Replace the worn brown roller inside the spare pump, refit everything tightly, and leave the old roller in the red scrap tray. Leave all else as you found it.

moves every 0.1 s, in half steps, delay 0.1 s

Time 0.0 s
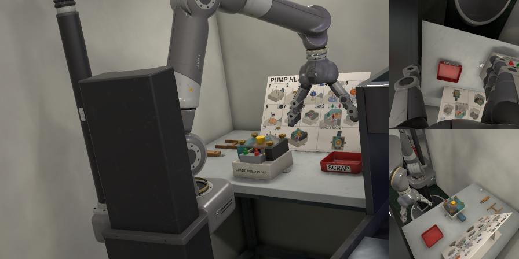C514 R579598622500600500411500546152t500408676i530590678m500590678r470590678e498498575

hold
Ri500503499r500503499
Ri500513494r500513494
Ri500521490r500521490
Ri500528482r500528482
Ri500521485r500521485
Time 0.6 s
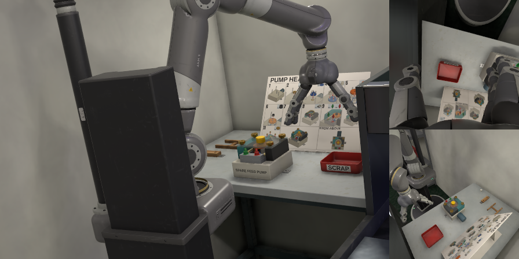C514 R579598622500600500411500546152t500408676i530611668m500590678r470611668e498498575

Ri500512490r500512490
hold
Ri500508494r500508494
Rt500501500i500507494m500499500r500507494
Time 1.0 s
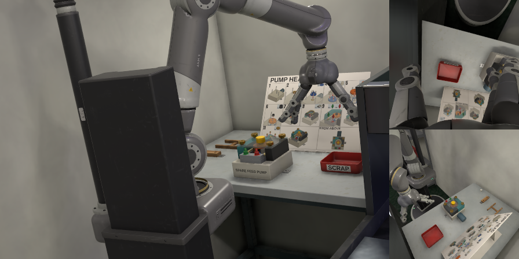C514 R579598622500600500411500546152t500407676i530619662m500590678r470619662e498498575

R492500506500524500500t500509500m500491500
R482500516500560500500t500512500m500488500
R474500523500582500500t500511500m500489500
R472500524500586500500t500509499m500490499
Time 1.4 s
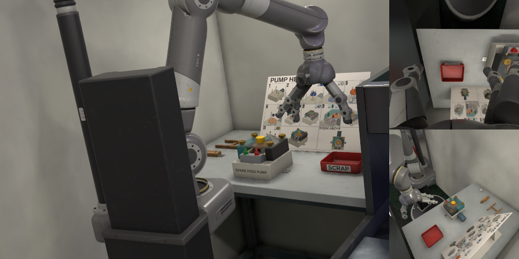C514 R575598625500600500436500577137t500418676i530624657m500579679r470624657e496498575

R472500524500586500500t500508499m500489499
R474498525500586500500t500507500m500489500
R474498525500584500500t500507500m500488500
R472500522500584500500t500507500m500488500
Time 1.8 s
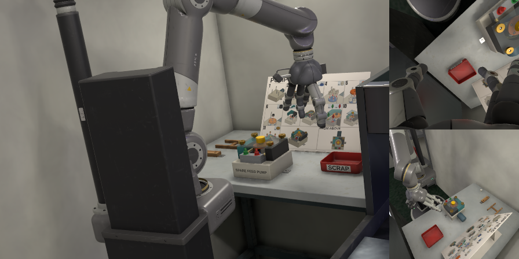C514 R569598630501600500497500600117t500426676i530624657m500566678r470624657e493497576

R472500522502584500500t500507500m500488500
R472500524502584500500t500508500m500488500
R474500525500584500500t500508500m500488500
R474500525500584500500t500509500m500488500
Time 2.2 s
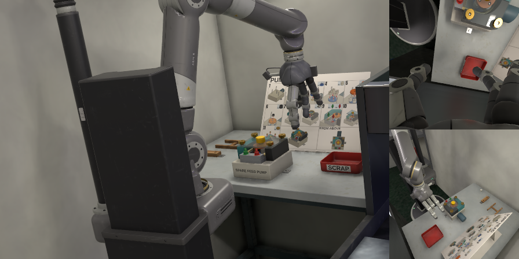C514 R563598635501600500559500581094t500434676i530624657m500552678r470624657e490497577

R474500523502586500500t500509500m500488500
R474500523502586500500t500510500m500488500
R474500523500584502500t500510500m500488500
R472500524500584502500t500510500m500488500
